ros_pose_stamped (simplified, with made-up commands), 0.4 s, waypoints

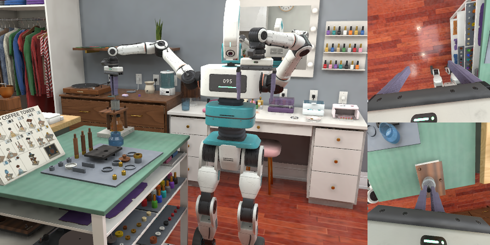R 64 -740 273, 1 0 -100, -34 -94 0, 13. L 497 195 375, 0 0 -100, 0 -100 0, 128. Base. Camera 1993 392 654, -91 -32 -25, -33 94 0
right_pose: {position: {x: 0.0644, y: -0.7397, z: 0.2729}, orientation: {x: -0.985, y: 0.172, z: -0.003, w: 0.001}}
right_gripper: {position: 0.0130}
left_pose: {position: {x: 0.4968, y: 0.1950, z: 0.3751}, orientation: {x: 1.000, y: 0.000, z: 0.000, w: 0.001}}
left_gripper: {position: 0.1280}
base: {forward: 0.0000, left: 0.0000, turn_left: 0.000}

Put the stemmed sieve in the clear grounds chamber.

right_pose: {position: {x: 0.0643, y: -0.7398, z: 0.2516}, orientation: {x: -0.985, y: 0.172, z: -0.003, w: 0.000}}
right_gripper: {position: 0.0087}
left_pose: {position: {x: 0.4968, y: 0.1951, z: 0.3751}, orientation: {x: 1.000, y: 0.000, z: 0.000, w: 0.001}}
